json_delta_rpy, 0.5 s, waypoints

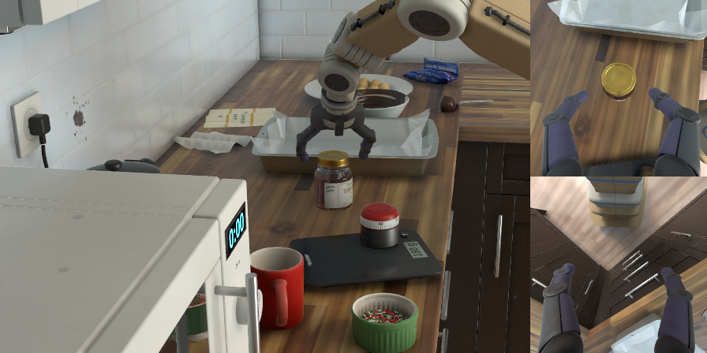R 283 26 136, 0 0 -100, 0 100 0, 126, tips 0 -74 146, 0 74 147. L 503 426 112, 50 -29 -82, -50 -86 0, 89, tips 0 53 146, 0 -53 147. Camera -722 1305 639, 80 -48 -35, -52 -85 -4

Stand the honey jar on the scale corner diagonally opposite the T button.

{"right": {"position": {"x": 0.6, "y": 0.1, "z": -0.2}, "rotation": {"roll": 0.1, "pitch": 0.0, "yaw": 0.0}}, "left": {"position": {"x": 20.6, "y": -11.3, "z": -52.4}, "rotation": {"roll": 0.0, "pitch": -0.1, "yaw": 0.0}, "grip": 0.57, "thumb": {"thumb_x": 0.0, "thumb_y": -5.2, "thumb_z": 0.0}, "index": {"index_x": 0.0, "index_y": 8.3, "index_z": -0.3}}}
